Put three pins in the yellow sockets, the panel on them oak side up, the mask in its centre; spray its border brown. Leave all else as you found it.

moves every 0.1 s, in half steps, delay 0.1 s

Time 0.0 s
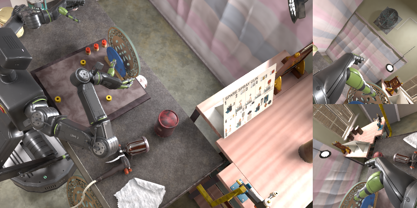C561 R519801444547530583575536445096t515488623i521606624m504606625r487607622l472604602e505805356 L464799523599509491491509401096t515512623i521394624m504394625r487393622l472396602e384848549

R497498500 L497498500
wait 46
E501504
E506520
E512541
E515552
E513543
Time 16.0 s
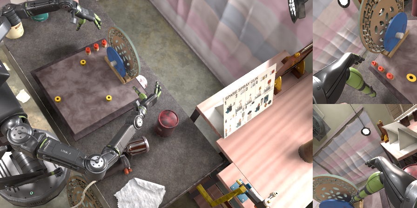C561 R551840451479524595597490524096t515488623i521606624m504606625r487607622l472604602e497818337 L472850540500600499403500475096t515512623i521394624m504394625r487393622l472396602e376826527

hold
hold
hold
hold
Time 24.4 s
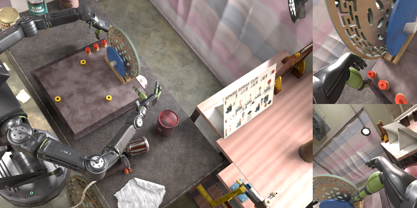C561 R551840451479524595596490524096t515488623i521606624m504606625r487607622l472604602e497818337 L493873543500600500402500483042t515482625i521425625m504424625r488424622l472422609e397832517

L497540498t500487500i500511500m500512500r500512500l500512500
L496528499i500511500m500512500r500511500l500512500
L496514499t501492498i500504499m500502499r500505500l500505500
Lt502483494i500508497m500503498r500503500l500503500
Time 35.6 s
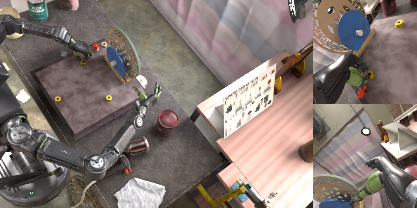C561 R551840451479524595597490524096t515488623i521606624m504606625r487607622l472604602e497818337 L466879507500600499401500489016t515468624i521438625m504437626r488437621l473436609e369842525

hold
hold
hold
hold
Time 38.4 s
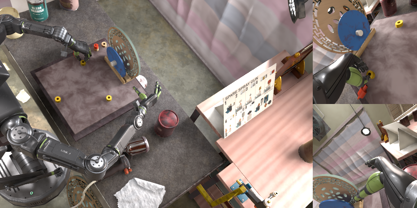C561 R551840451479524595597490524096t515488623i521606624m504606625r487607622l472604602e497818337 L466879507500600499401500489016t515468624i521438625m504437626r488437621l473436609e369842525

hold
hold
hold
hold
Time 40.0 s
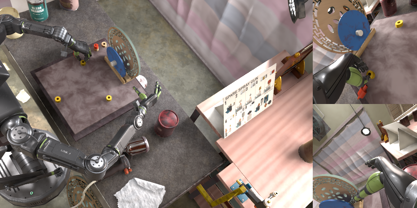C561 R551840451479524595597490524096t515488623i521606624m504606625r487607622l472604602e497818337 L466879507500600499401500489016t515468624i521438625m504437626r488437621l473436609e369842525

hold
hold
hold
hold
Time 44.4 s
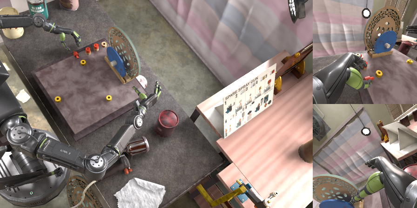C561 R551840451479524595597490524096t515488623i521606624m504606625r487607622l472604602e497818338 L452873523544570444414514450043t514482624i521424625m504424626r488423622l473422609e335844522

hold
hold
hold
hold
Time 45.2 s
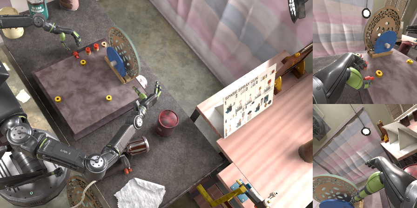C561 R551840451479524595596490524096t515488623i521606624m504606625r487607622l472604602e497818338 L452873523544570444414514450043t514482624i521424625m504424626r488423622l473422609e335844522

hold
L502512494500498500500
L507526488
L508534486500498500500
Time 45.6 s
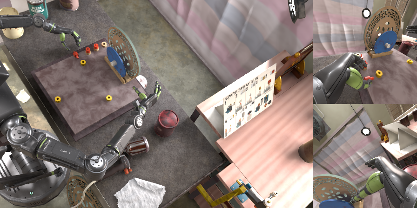C561 R551839451479524595596490524096t515488623i521606624m504606625r487607622l472604602e497818338 L452874523544570444415514450043t514482624i521424625m504424626r488423622l473422609e335844522

L504534491500498500500
L502532494e504508498
L500530497e504508498
L498524499
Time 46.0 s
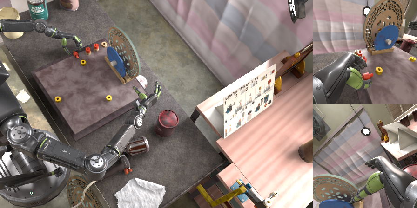C561 R551840451479524595597490524096t515488623i521606624m504606625r487607622l472604602e497818338 L454881521545570444415514449043t514482624i521424625m504424626r488423622l473422609e336847521

L497520498
L498510499
hold
hold
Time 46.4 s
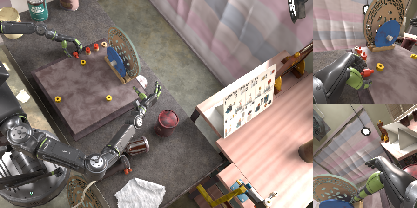C561 R551840451479524595596490524096t515488623i521606624m504606625r487607622l472604602e497818337 L454886521545570444415514449043t514482624i521424625m504424626r488424621l473422609e337849520

L498498499
hold
hold
hold
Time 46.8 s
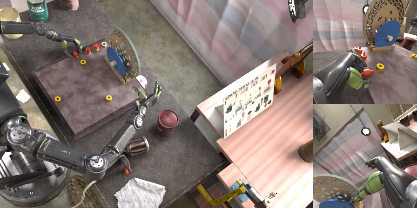C561 R551840451479524595597490524096t515488623i521606624m504606625r487607622l472604602e497818337 L454886521545570445415514449043t514482624i521424625m504424626r488424621l473422609e337849520

hold
hold
hold
hold
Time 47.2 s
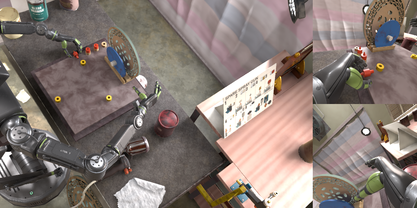C561 R551840451479524595597490524096t515488623i521606624m504606625r487607622l472604602e497818337 L454886521545570445415514449043t514482624i521424625m504424626r488423621l473422609e337849520

hold
hold
hold
hold
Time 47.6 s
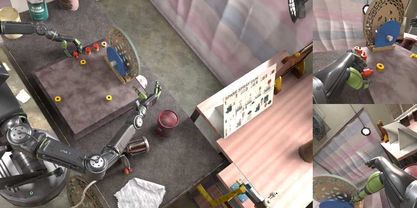C561 R551840451479524595597490524096t515488623i521606624m504606625r487607622l472604602e497818337 L454886521545570445415514449043t514482624i521424625m504424626r488423621l473422609e337849520

hold
hold
hold
hold
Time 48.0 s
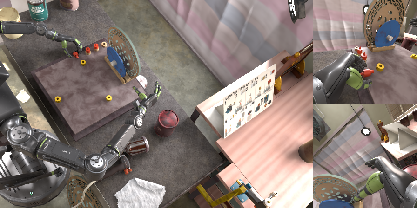C561 R551840451479524595596490524096t515488623i521606624m504606625r487607622l472604602e497818337 L454886521545570445415514449043t514482624i521424625m504424626r488423621l473422609e337849520

hold
hold
hold
hold
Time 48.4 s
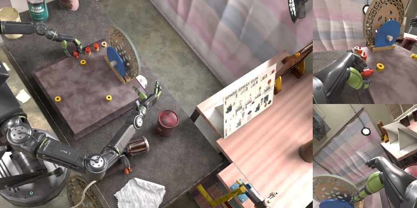C561 R551840451479524595596490524096t515488623i521606624m504606625r487607622l472604602e497818337 L454886521545570445415514449043t514482624i521424625m504424626r488423621l473422609e337849520

hold
hold
hold
hold
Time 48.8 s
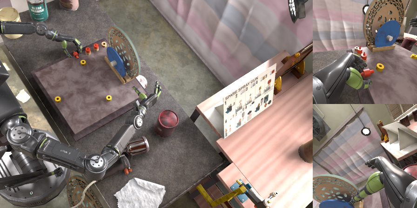C561 R551840451479524595596490524096t515488623i521606624m504606625r487607622l472604602e497818337 L454886521545570445415514449043t514482624i521424625m504424626r488423621l473422609e337849520

L500498497t501488500i500511500m500511500r500511500l500510500
Lt501487500i500512500m500513500r500512500l500511500
Lt500495500i500505500m500505500r500507500l500506500
Lt500491498i500505499m500503499r500505500l500505500
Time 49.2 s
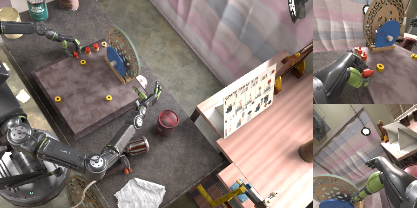C561 R551840451479524595596490524096t515488623i521606624m504606625r487607622l472604602e497818337 L454886521545570445415514449026t515473625i521432626m504433626r487431622l473430609e337849520

Lt501482494i500509497m500505497l500503500
Lt502475491i500513496m500508497r500506500l500505500
L499500494t502478492m500508497r500506500
Lt502480493r500504500
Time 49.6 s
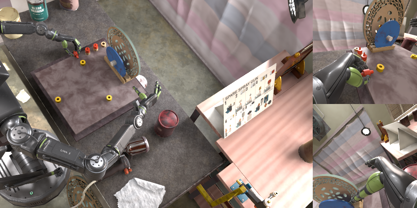C561 R551839451479524595596490524096t515488623i521606624m504606625r487607622l472604602e497818338 L454886521545570445415514449018t515468623i521435625m504434625r487436622l472435609e337849520

Lt502481493r500501500
Lt501482494r500498501
Lt501484495i499511497
Lt501485495i499510497
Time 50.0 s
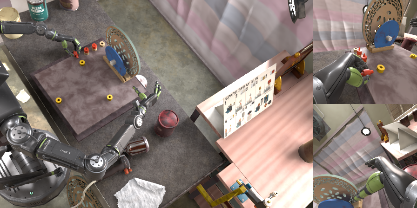C561 R551839451479524595596490524096t515488623i521606624m504606625r487607622l472604602e497818338 L454886521545570445415514449018t516468623i521435625m504434625r488440621l472437609e337849520

Lt501486495i499509497
L501500496t501487496m501507498
Li500508498
hold
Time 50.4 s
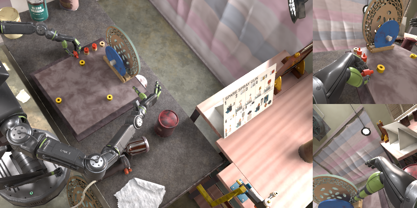C561 R551839451479524595596490524096t515488623i521606624m504606625r487607622l472604602e497818338 L454886521545570445415514449018t515468623i521436625m504434625r488440621l473437609e337849520

Lm500506498
hold
Lt500488497
hold
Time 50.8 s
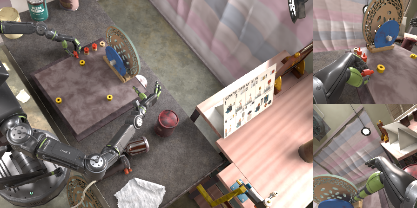C561 R551839451479524595596490524096t515488623i521606624m504606625r487607622l472604602e497818338 L454886521545570445415514449018t516468624i521435625m504434625r488440621l473437609e337849520

Li499507498
Lt501489497i499506498
hold
Lt501490497m501505498
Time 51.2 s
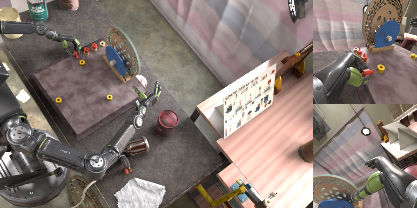C561 R551839451479524595596490524096t515488623i521606624m504606625r487607622l472604602e497818338 L454886521545570445415514449019t515469624i521436625m504434625r488440621l473437609e337849520

Lt500490497
hold
hold
hold
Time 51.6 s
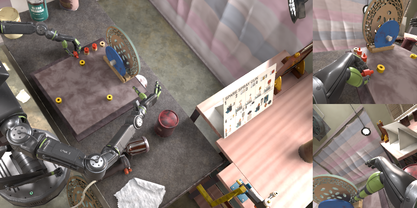C561 R551839451479524595596490524096t515488623i521606624m504606625r487607622l472604602e497818338 L454886521545570445415514449019t515469624i521436625m505434625r488440621l472437609e337849520

hold
hold
hold
hold
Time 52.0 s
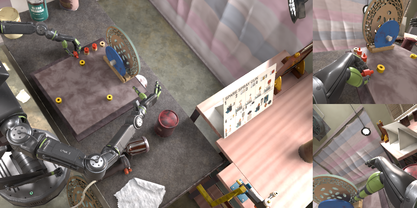C561 R551839451479524595596490524096t515488623i521606624m504606625r487607622l472604602e497818338 L454886521545570445415514449019t515469624i521436625m505434625r488440621l473437609e337849520

hold
Lt500488496m500505498
hold
hold
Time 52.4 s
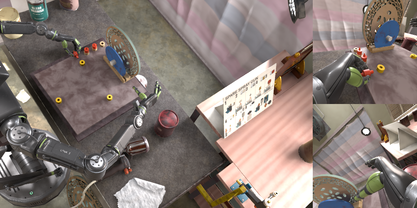C561 R551839451479524595596490524096t515488623i521606624m504606625r487607622l472604602e497818338 L454886521545570445415514449019t515469624i521436625m504434625r488440621l473437609e337849520

Lt501487496i500507498m500506498
hold
Lt501486496i500508498
Lm500507498l500501500
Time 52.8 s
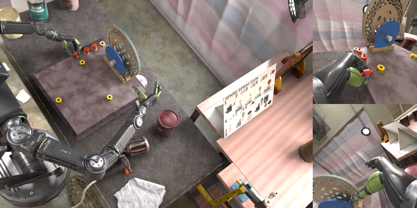C561 R551839451479524595596490524096t515488623i521606624m504606625r487607622l472604602e497818338 L454886521545570445415514449019t515469624i521436625m504434625r488440621l473437609e337849520

hold
hold
hold
hold
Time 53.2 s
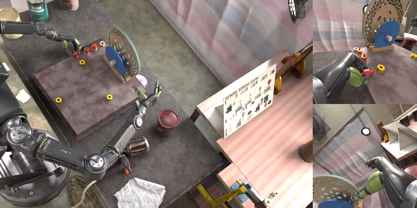C561 R551839451479524595596490524096t515488623i521606624m504606625r487607622l472604602e497818338 L454886521545570445415514449018t515469624i521436625m504434625r488440621l472438609e337849520

Lt501488497i499507498m501506498
hold
L501496496t500489497
L501480496i500506499
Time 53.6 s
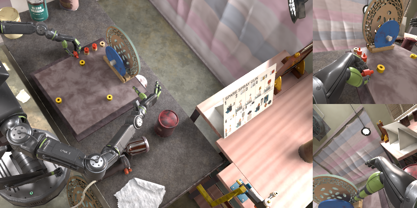C561 R551839451479524595596490524096t515488623i521606624m504606625r487607622l472604602e497818338 L454886521545570445415514449019t515469624i521436625m504434625r488440621l472438609e337849520

L501460496t500490497
L498444499t500493498i500504499m500504498r500502500
L498438499503500500500t500495499i499503499m500504499
L502436494512504501500
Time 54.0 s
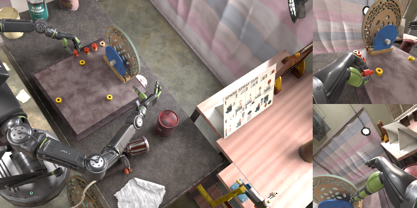C561 R551840451479524595597490524096t515488623i521606624m504606625r487607622l472604602e497818337 L454879520545570445415514449019t515469624i521436625m504434625r488439622l472438609e336846521

L506442489522510504500m500503499
L508462486528512506500i500502499
L508482486532514507500
L509492484532514507500
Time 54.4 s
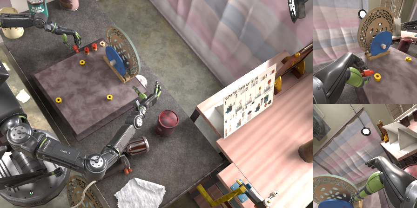C561 R551839451479524595597490524096t515488623i521606624m504606625r487607622l472604602e497818337 L455868519540578453412519456020t515470624i521436625m504434625r488440622l472438609e338841524

L509494484534514505500
L506494485534514505500t500493498i500503500
L506494485532514507500t500492498i500504500m500504499l500501500
L508494483532514507500i500504499
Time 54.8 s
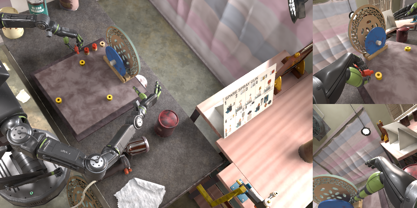C561 R551840451479524595596490524096t515488623i521606624m504606625r487607622l472604602e497818337 L457868517532590470407524471020t515470624i521435625m504434625r488440622l472438609e343841525

L508494483534514505500t500493498
L508494483534514505500t500494499i500503499
L508496483535514506500
L508496483532514507500
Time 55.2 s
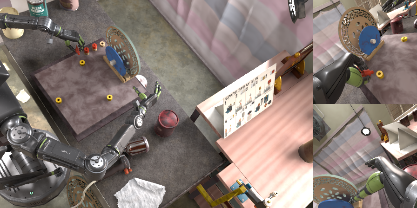C561 R551840451479524595597490524096t515488623i521606624m504606625r487607622l472604602e497818337 L458867514526596490404525487020t515470624i521436625m504434626r488440622l472439609e348840526

L508496483532514507500m500503499
L506496485534514505500t500495499i500502500
L505496484534514505500
L506496482532512507500t500496499
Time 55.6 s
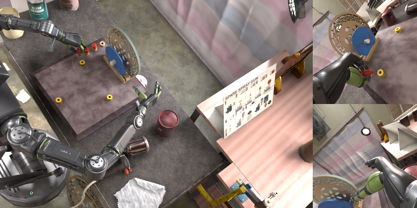C561 R551840451479524595597490524096t515488623i521606624m504606625r487607622l472604602e497818337 L460867512521597512402521503020t515470625i521436625m504434626r488440622l472439609e354840526

L508498483532512507500e532494501
L506496485532514507500
L506498485532514507500t500496499i500501499m501502499
L505500484534514505500t500497499
